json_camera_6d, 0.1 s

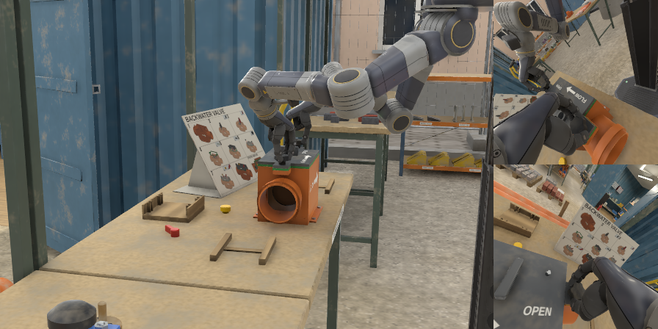R 159 -76 1940, -2 98 20, -83 -13 55, 23, tips 6 28 123, 24 61 124, 10 72 126, -10 42 56, -22 41 51. L 99 -24 1707, 0 98 22, -59 18 -79, 26, tips 22 -26 124, 24 -67 126, 6 -68 125, -10 -43 56, -22 -42 51. Base. Camera 544, 0 -98 -21
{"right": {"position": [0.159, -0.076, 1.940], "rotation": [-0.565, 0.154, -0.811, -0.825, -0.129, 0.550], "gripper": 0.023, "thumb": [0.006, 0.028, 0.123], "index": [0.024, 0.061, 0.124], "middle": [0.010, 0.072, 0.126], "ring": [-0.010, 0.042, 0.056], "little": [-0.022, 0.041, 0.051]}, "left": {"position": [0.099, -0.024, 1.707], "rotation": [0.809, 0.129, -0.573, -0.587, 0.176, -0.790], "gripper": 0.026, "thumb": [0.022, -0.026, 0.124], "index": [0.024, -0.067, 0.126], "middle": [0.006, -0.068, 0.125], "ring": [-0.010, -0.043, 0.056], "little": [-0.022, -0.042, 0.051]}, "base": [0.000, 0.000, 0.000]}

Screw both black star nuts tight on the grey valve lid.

{"right": {"position": [0.164, -0.078, 1.949], "rotation": [-0.771, 0.133, -0.623, -0.637, -0.165, 0.753], "gripper": 0.006, "thumb": [0.017, 0.058, 0.111], "index": [0.021, 0.049, 0.120], "middle": [0.005, 0.049, 0.117], "ring": [-0.010, 0.043, 0.055], "little": [-0.021, 0.041, 0.051]}, "left": {"position": [0.097, -0.025, 1.708], "rotation": [0.637, 0.161, -0.754, -0.771, 0.135, -0.622], "gripper": 0.011, "thumb": [0.013, -0.058, 0.111], "index": [0.022, -0.048, 0.119], "middle": [0.005, -0.051, 0.118], "ring": [-0.010, -0.043, 0.056], "little": [-0.021, -0.042, 0.051]}, "base": [0.000, 0.000, 0.000]}
